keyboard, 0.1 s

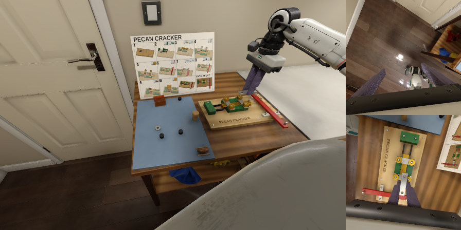R 339 342 485, 0 100 0, -22 0 98, 19. L -440 254 -12, 0 100 0, 66 0 76, 128. Base. Head -29 46. Camera 444, 0 72 70, 100 0 0

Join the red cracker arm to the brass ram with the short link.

R> d17 f2 w1 e1 x12
